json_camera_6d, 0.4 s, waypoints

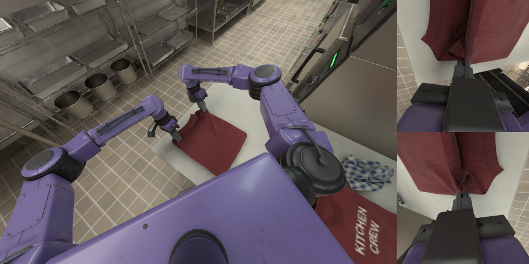R 29 -132 751, 38 65 66, -72 -24 65, 4. L -103 32 665, 37 66 66, 72 24 -65, 4. Base. Head -25 62. Camera 675, 0 -47 -88
{"right": {"position": [0.029, -0.132, 0.751], "rotation": [-0.583, 0.717, -0.383, -0.721, -0.239, 0.650], "gripper": 0.004}, "left": {"position": [-0.103, 0.032, 0.665], "rotation": [0.586, -0.715, 0.382, 0.719, 0.241, -0.652], "gripper": 0.004}, "base": [0.000, 0.000, 0.000], "head": [-0.436, 1.082]}

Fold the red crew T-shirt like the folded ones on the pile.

{"right": {"position": [0.028, -0.127, 0.765], "rotation": [-0.579, 0.720, -0.383, -0.723, -0.235, 0.650], "gripper": 0.002}, "left": {"position": [-0.105, 0.038, 0.678], "rotation": [0.583, -0.717, 0.381, 0.720, 0.239, -0.652], "gripper": 0.001}, "base": [0.000, 0.000, 0.000], "head": [-0.435, 1.081]}
